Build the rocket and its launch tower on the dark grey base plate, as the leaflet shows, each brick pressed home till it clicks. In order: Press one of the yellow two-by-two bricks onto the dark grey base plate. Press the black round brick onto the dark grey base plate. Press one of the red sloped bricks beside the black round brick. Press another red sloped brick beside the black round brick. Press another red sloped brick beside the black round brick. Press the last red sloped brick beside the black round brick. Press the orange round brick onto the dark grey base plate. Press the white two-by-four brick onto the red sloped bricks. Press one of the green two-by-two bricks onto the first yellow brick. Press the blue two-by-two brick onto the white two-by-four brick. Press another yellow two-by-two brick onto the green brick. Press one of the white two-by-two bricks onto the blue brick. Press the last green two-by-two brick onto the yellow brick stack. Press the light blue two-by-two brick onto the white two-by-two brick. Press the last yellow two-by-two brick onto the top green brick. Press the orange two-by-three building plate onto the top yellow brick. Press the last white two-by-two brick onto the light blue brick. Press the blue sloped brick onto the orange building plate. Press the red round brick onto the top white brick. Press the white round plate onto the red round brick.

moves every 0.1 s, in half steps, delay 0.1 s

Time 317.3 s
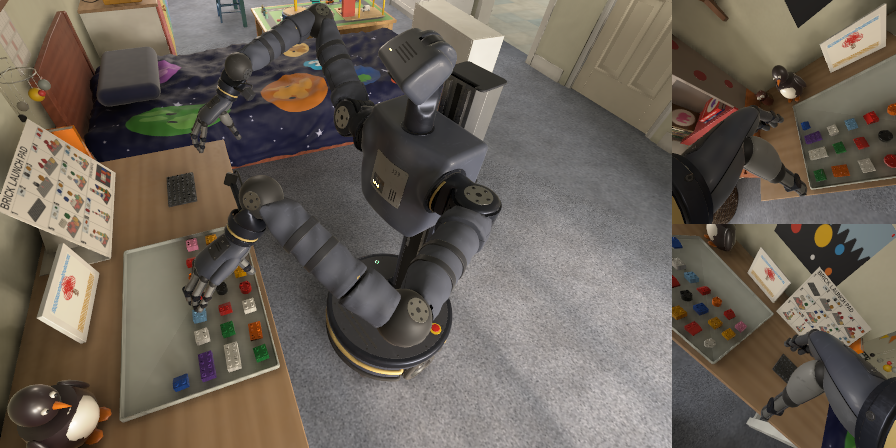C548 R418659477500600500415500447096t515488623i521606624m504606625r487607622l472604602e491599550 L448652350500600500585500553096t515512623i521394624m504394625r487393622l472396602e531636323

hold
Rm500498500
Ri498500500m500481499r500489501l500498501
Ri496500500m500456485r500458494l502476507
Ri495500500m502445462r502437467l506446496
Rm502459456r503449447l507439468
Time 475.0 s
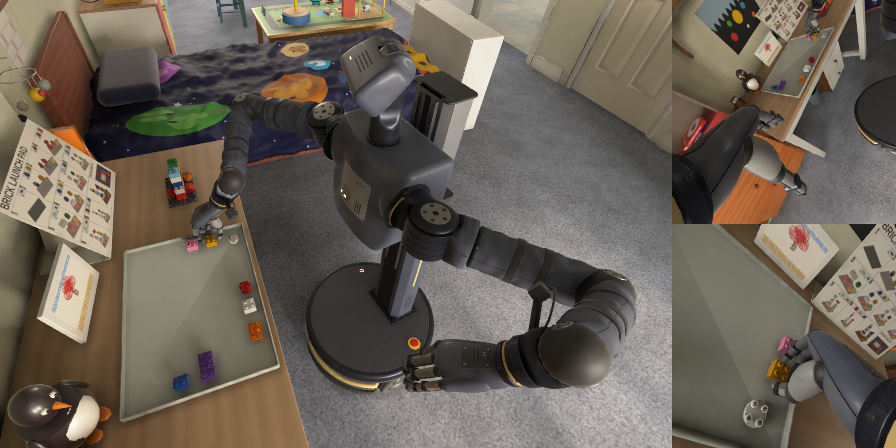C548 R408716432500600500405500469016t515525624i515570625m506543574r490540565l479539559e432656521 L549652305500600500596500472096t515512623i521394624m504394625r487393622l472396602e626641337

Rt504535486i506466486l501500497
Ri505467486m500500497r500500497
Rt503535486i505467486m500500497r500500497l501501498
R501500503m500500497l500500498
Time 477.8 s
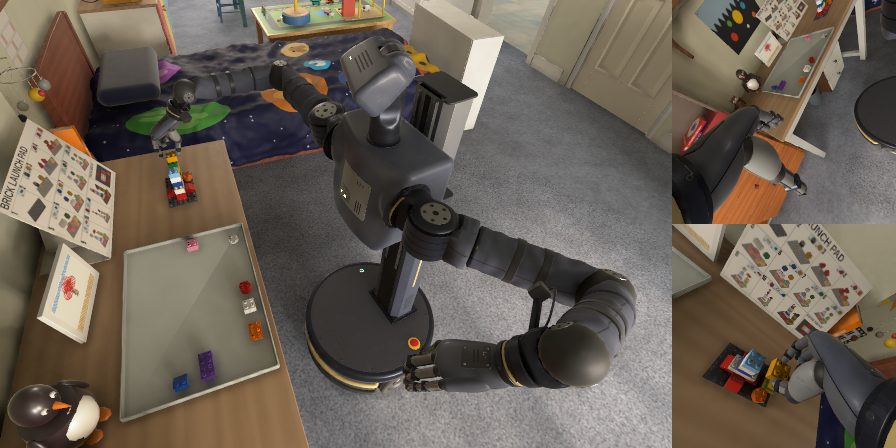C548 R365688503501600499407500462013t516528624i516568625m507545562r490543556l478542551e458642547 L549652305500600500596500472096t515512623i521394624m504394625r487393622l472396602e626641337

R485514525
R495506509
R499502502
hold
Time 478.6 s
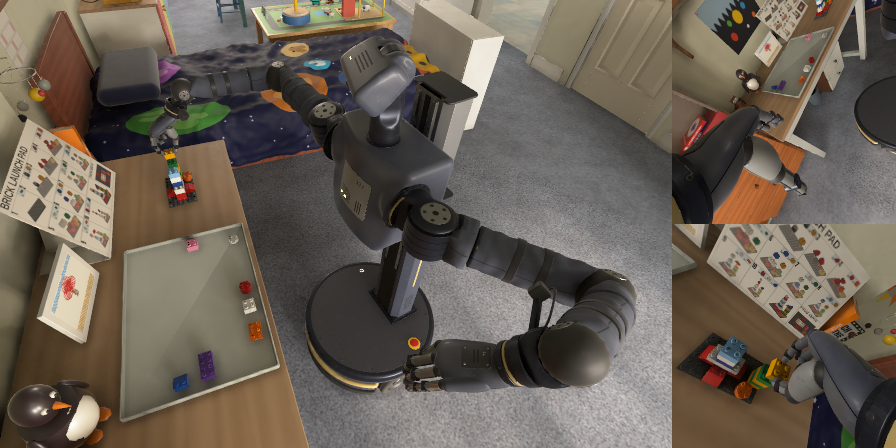C548 R360692509499600500407499462013t516528624i516568625m507545562r490543556l478542551e457642547 L549652305500600500596500472096t515512623i521394624m504394625r487393622l472396602e626641337

R500520500
R500516500
R500512500
R500512500
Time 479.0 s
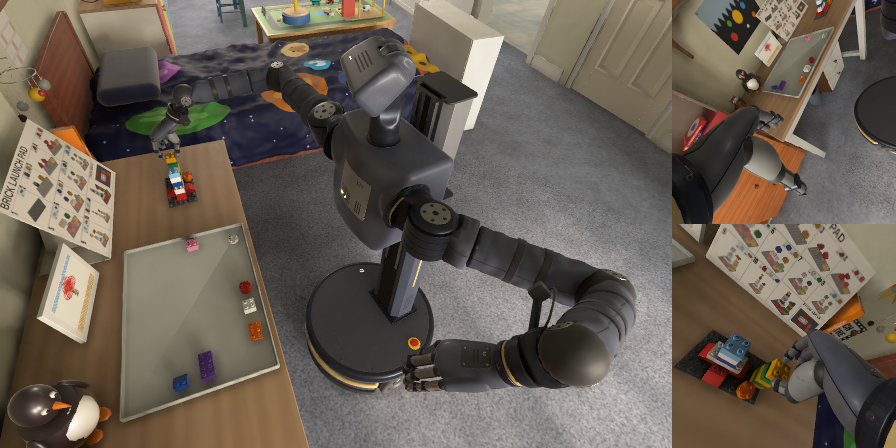C548 R360696509499600500407499463014t516528624i515568625m507545562r490543556l478542551e457642547 L549652305500600500596500472096t515512623i521394624m504394625r487393622l472396602e626641337

R500514500
R500520500
R500526500
R500526500
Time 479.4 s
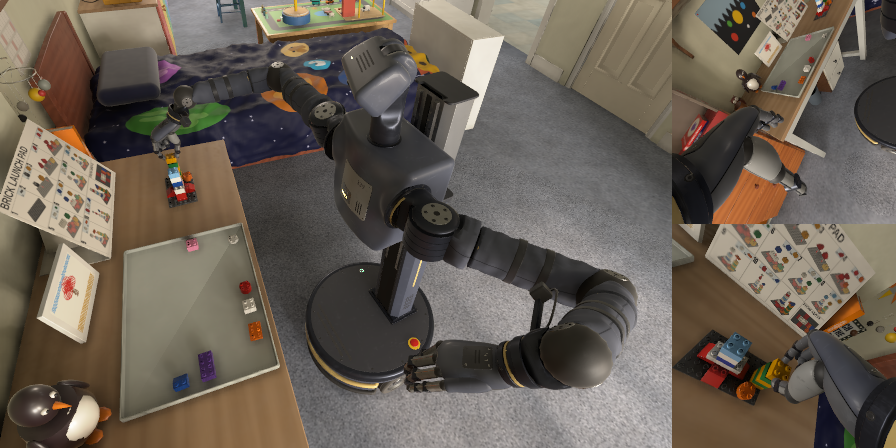C548 R360696509498600500407498463014t516528624i515567625m507545562r490543556l478542551e457642547 L550652305499600500596501472096t515512623i521394624m504394625r487393622l472396602e626641337

Rt503534486
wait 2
R500516500
R500508500
R500502500501498498500
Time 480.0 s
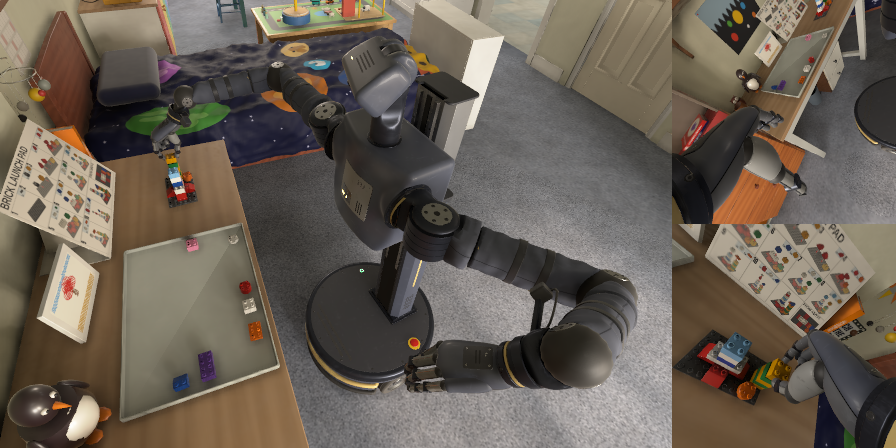C548 R360696509498600500407498463013t516528624i515568625m507545562r490543556l478542551e457642547 L550652305499600500596501472096t515512623i521394624m504394625r487393622l472396602e626641337

R500498500
R500496500500496500500
R500498500500496500500
R500502500
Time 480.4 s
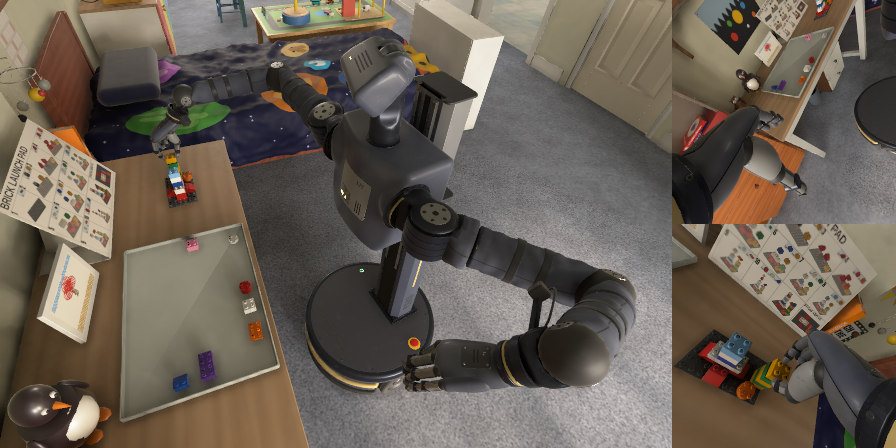C548 R360696509499600500408499461014t516528624i515568625m507545562r490543556l478542551e457642547 L549652305500600500596500472096t515512623i521394624m504394625r487393622l472396602e626641337

R500508500
R500512500
R500516500
R500522500
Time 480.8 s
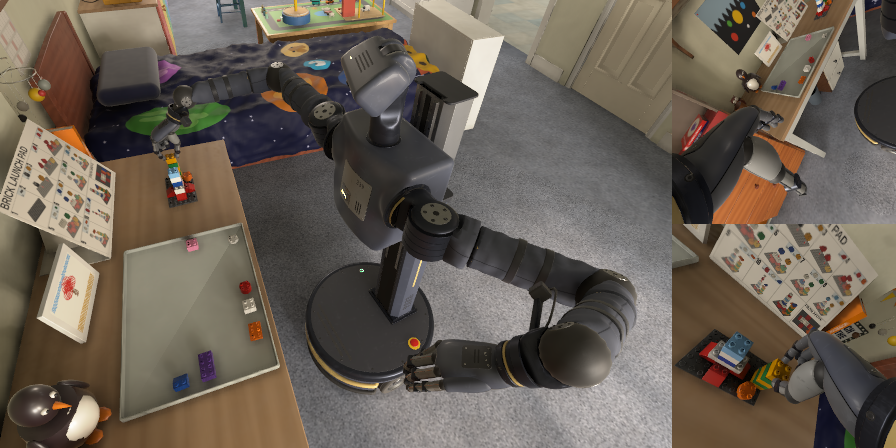C548 R360696509498600500408498461014t515528624i515568625m507545562r490543556l478542551e457642547 L550652305500600500596500472096t515512623i521394624m504394625r487393622l472396602e626641337

R499526502
R499522502
hold
R499522502
hold
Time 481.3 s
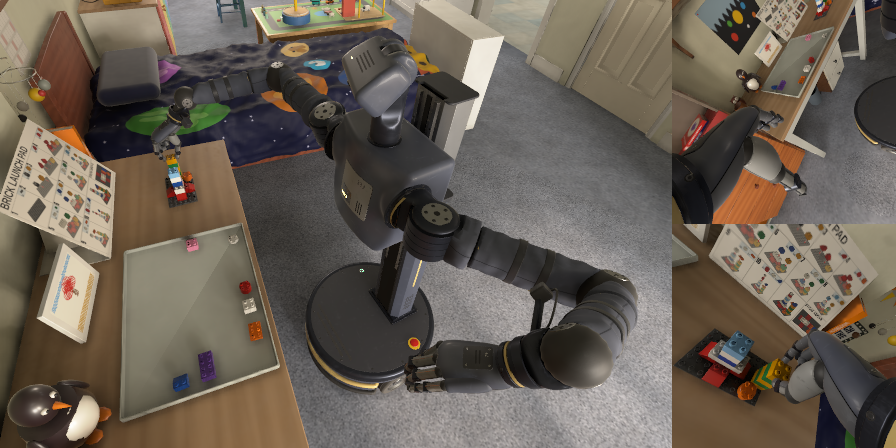C548 R360697509498600500408498461013t515528624i515568625m507545562r490543556l478542551e457642547 L550652305499600500596501472096t515512623i521394624m504394625r487393622l472396602e626641337

R499520502t503526491i504474491
R499514502t501509498i502491498
R499508502t500499500i500501500
R499504502t500498500i500502500
R499502502t500497500i500503500
Rt500496500i500503500
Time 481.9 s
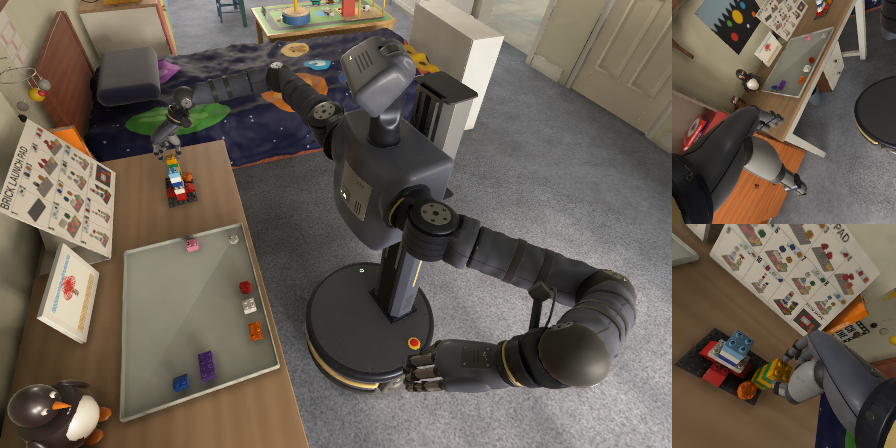C548 R360698509499600500408499461017t515525624i515570625m507545562r490543556l478542551e457643547 L549652305500600500596500472096t515512623i521394624m504394625r487393622l472396602e626641337

R500498500t500488500i500510500m500499505r500498504l501498502
R501496498t500490500i500507500m500498507r500499503l500499503
R500494500t500494500i500504500m500498508r500498507l501498506
R500482500m500500506r500499504
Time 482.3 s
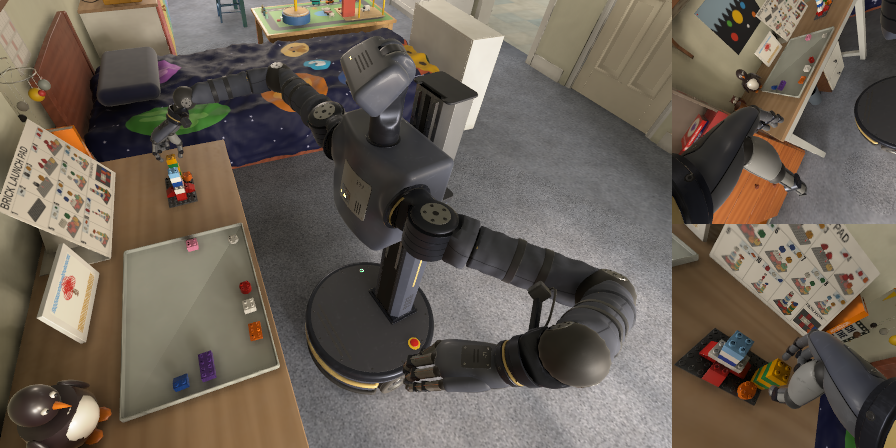C548 R360697509499600500408499461031t515515624i515578625m507543568r490542559l478540554e457643547 L549652305500600500596500472096t515512623i521394624m504394625r487393622l472396602e626641337

R500468500m500500505r500500504l500500503
R500464500r500500502l500500502
R502472501r500500502l500500502
R500484500
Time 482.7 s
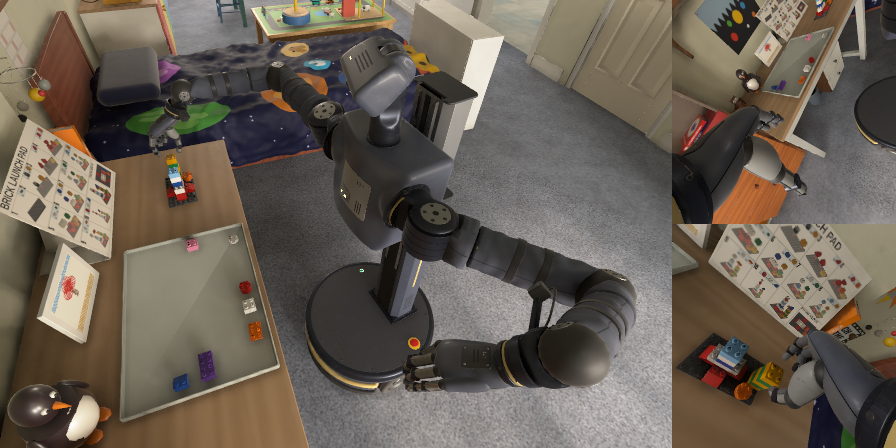C548 R360691509499600500408499461031t515515624i515578625m507543574r490541564l478540558e457642547 L549652305500600500596500472096t515512623i521394624m504394625r487393622l472396602e626641337

Rr500499501
Rr500499501
Rr500499501
hold
Rt500497501i500504501
Rt500489501i500513501
Rt500480500i500519500
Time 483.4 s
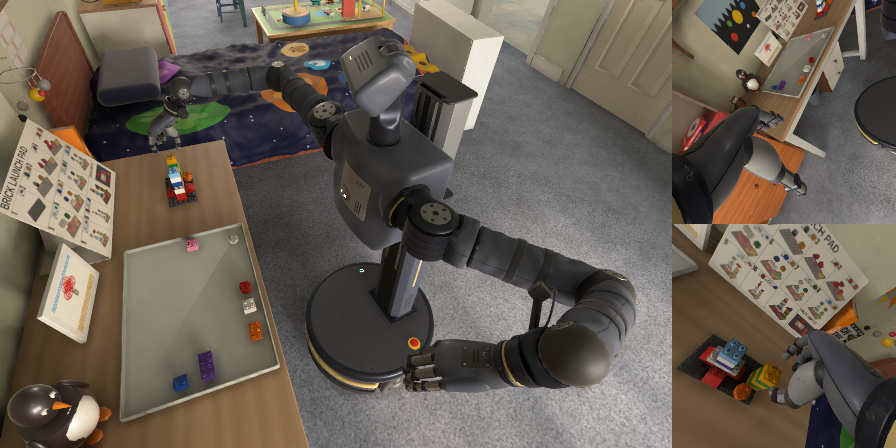C548 R360690509499600500408499461032t515514624i515579625m507543574r490540566l478539559e457642547 L549652305500600500596500472096t515512623i521394624m504394625r487393622l472396602e626641337

Rt500478498i501521498
Rt500483498i501515498
hold
hold
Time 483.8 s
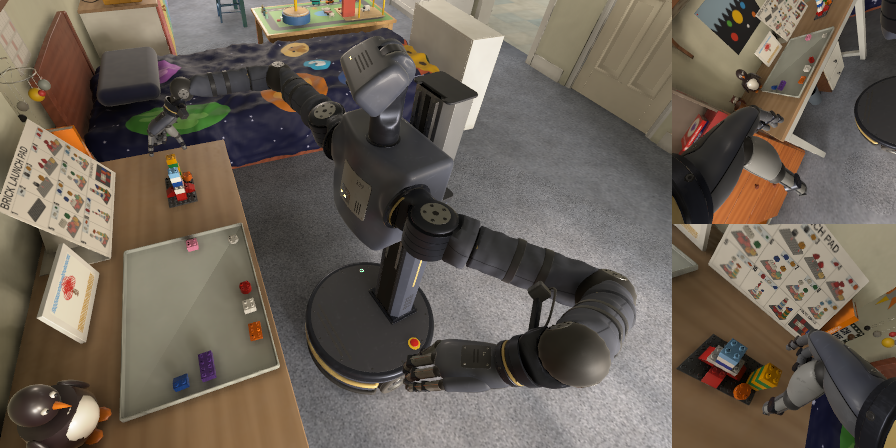C548 R360690509499600500408499461068t515491624i515604624m507543574r490540566l478539559e457642547 L549652305500600500596500472096t515512623i521394624m504394625r487393622l472396602e626641337

hold
hold
R513500479t500505501i499498500
R528500455t500515502i499490501
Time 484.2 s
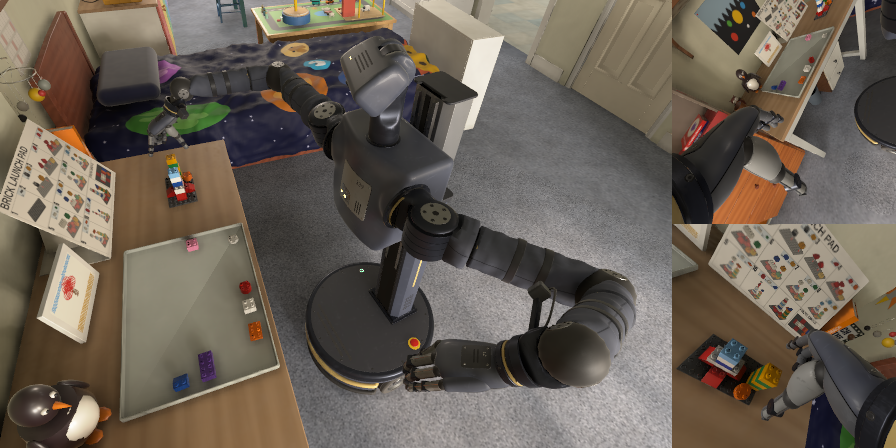C548 R360690509499600500408499461071t515488623i515604624m507543574r490540566l478539559e457642547 L549652305500600500596500472096t515512623i521394624m504394625r487393622l472396602e626641337

R542500432t500516500i500488501
R549500417t500513496
R553500410t500510489i500491491
R556500409498502499500t501511484i500490486
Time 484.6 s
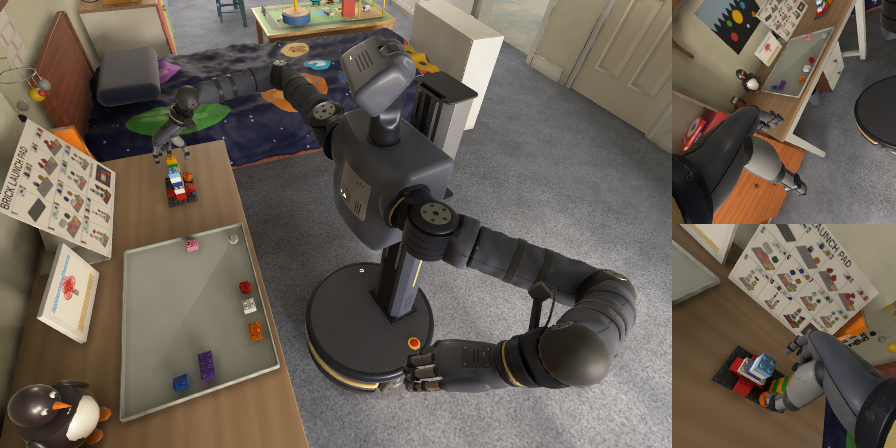C548 R370690493499600500408499461046t515506622i515590626m507543574r490540566l478539559e459641548 L549652305500600500596500472096t515512623i521394624m504394625r487393622l472396602e626641337

R556502409t501510486i501489483
R556506407499502497500t501512492i501491490
R555508406499502497500t501510497i502490495
R554508408i501491499
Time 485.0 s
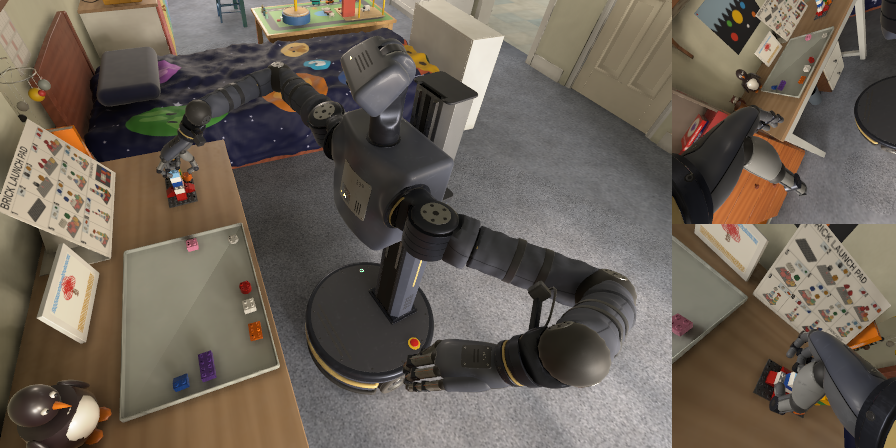C548 R382691474499600500407499462024t516520607i516576608m507543574r490540566l478539559e457642546 L549652305500600500596500472096t515512623i521394624m504394625r487393622l472396602e626641337

R554508408498502499500t501506500i501495500
R556510409t500503500i500498500e451514465
R556510409499502497500t500499499i501496498m500500499r500500499
R553508410t500498500i500497500m500501500r500500501
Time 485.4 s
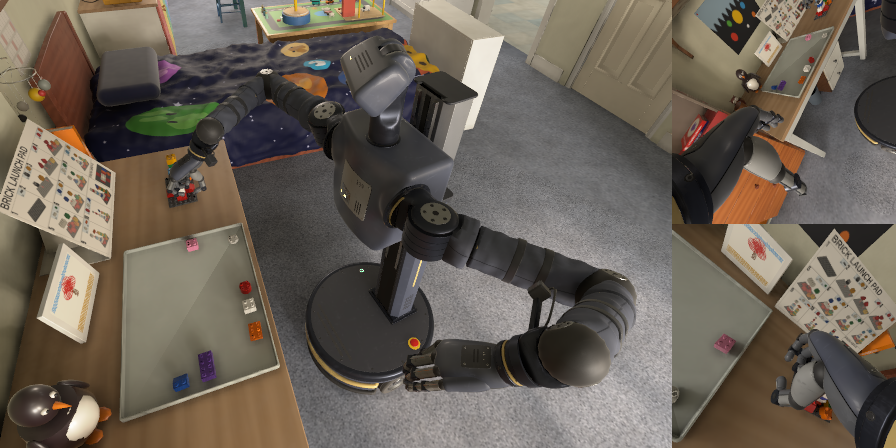C548 R394693454499600499407499464014t517527607i517569608m507543574r490540566l478539559e448645541 L549652305500600500596500472096t515512623i521394624m504394625r487393622l472396602e626641337

R554510408499502497500t500499500i500498500r500500501
R556510409t500508498i501492498m500500499r500501499l500500499
R556508409498502499500t500503500i500500501m500500501r500501500l501500500
R556508409t500504499i500497499m500500499r500500499e441520411
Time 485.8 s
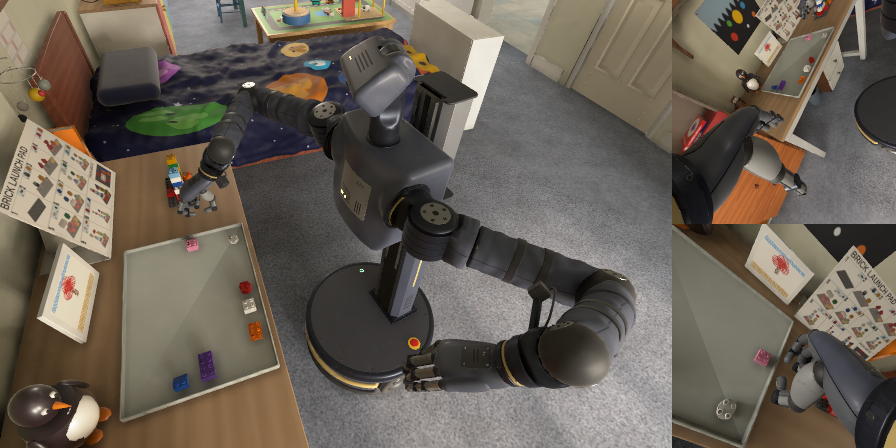C548 R407694434501600498406500465009t517529605i518562606m507544573r490540565l478539559e436651527 L549652305500600500596500472096t515512623i521394624m504394625r487393622l472396602e626641337

R554510408500502500500t500498501i499504501m500500501r500500501l500500501e444518397
R554508408500502500500e451522389
R556508409498502499500e460522385
R555510411498502499500e470520382
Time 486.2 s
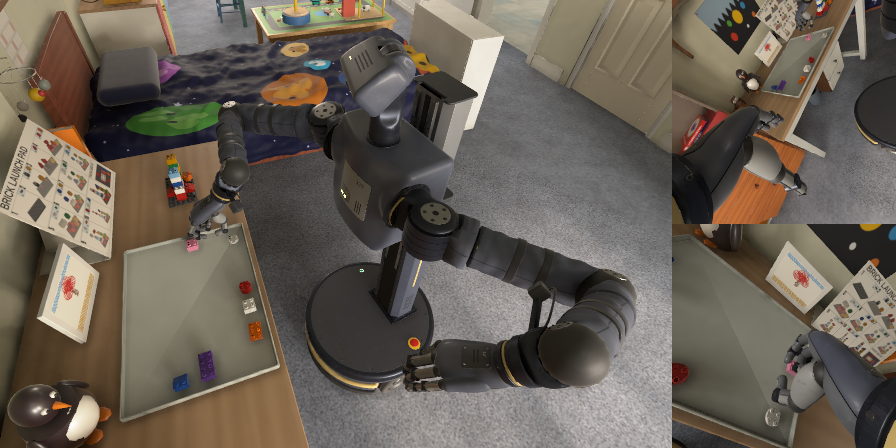C548 R419696414500600497406500467011t517529606i517565607m507543574r490541566l478539560e424655506 L549652305500600500596500472096t515512623i521394624m504394625r487393622l472396602e626641337

R553508410498502499500
R556508409499502497500
R556510409
R556510409500502500500e506512382
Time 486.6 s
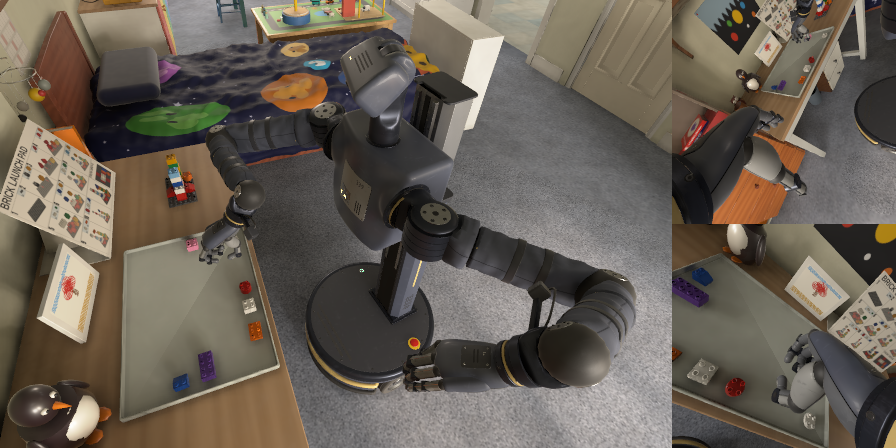C548 R431698395501600496405500468012t517528606i517566607m507543574r490541566l478539560e419660480 L549652305500600500596500472096t515512623i521394624m504394625r487393622l472396602e626641337

R556508409498502499500e511492386
R556508409498502499500e515480391
R555516411498502499500e522476396
R552524414e531480401
